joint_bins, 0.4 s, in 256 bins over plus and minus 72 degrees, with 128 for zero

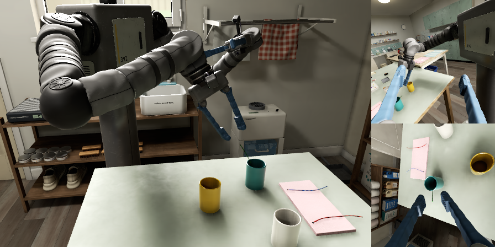R joints 67 44 -69 125 -164 109 82, 536 -145 969, 51 9 -86, -58 -70 -41, 37. L joints 22 32 5 114 -89 116 -105, 374 164 1142, -26 -96 -7, -90 26 -36, 124. Camera 735 -825 1279, -42 82 -38, 89 45 -2

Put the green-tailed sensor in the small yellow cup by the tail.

134 122 120 122 131 129 138 76 128 128 128 128 128 128 128 255
